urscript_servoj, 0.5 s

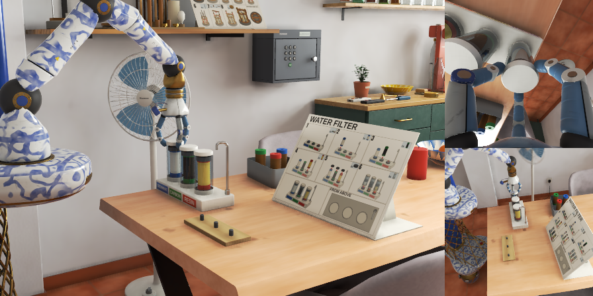R joints -27 36 15 96 -12 50 -67, 447 301 166, 0 0 -100, -41 91 0, 52, tips 0 -32 146, 31 16 146, -30 17 146. Torso joints 546. Base. Camera 671 -1497 519, -4 98 -20, 100 4 0
servoj([-0.4682, 0.6229, 0.2639, 1.6747, -0.2029, 0.8740, -1.1778])
rq_move(162)
set_thumb([0.000, -0.032, 0.146])
set_index([0.031, 0.016, 0.146])
set_middle([-0.030, 0.017, 0.146])
set_torso([0.546])
set_base([0.000, 0.000, 0.0000])

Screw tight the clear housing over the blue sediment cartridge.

servoj([-0.6557, 0.6048, 0.0132, 1.6789, -0.0171, 0.8589, -0.2186])
rq_move(188)
set_thumb([0.000, -0.013, 0.139])
set_index([0.003, 0.003, 0.134])
set_middle([-0.003, 0.001, 0.133])
set_base([0.000, 0.000, 0.0002])
